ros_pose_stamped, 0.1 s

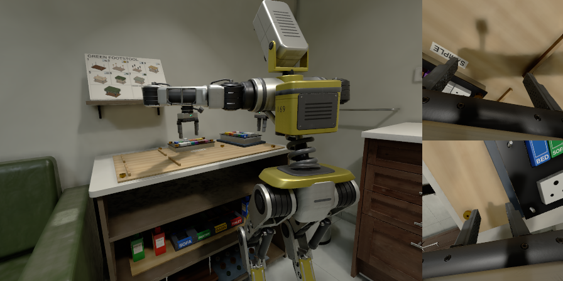R 485 -100 915, -1 8 -100, 99 17 1, 43. L 402 364 926, 0 0 -100, -65 76 0, 110. Base. Camera -634 421 1075, 97 -17 -18, -18 -98 -4
right_pose: {position: {x: 0.4848, y: -0.1001, z: 0.9147}, orientation: {x: -0.643, y: -0.765, z: -0.030, w: 0.028}}
right_gripper: {position: 0.0428}
left_pose: {position: {x: 0.4024, y: 0.3642, z: 0.9263}, orientation: {x: 0.347, y: -0.938, z: 0.000, w: 0.001}}
left_gripper: {position: 0.1100}
base: {forward: 0.0000, left: 0.0000, turn_left: 0.000}

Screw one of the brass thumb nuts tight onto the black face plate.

right_pose: {position: {x: 0.4611, y: -0.1163, z: 0.9056}, orientation: {x: -0.501, y: -0.865, z: -0.014, w: 0.024}}
left_pose: {position: {x: 0.4024, y: 0.3641, z: 0.9264}, orientation: {x: 0.347, y: -0.938, z: 0.000, w: 0.000}}
